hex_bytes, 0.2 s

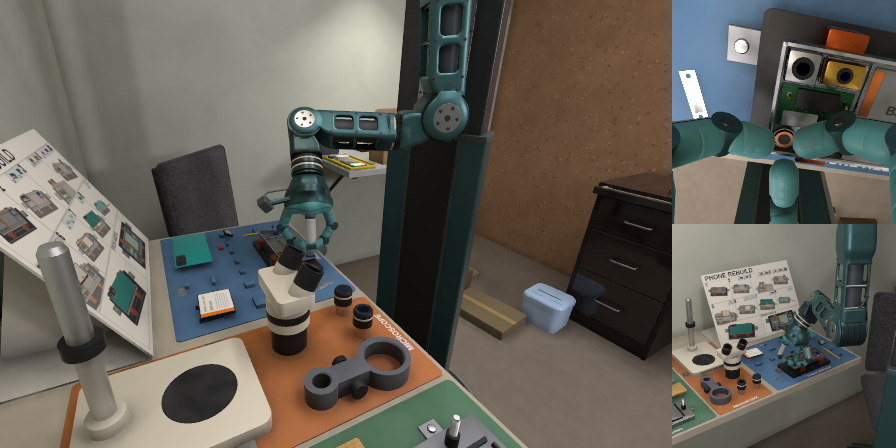R -48 319 622, 0 100 0, -15 0 99, 14, tips 0 -16 136, 13 8 136, -13 8 136. Base. Camera 1160, 1 38 92, 100 -2 0

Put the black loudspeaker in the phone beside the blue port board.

80280178B800800800E72800800800800800800800800800800800800
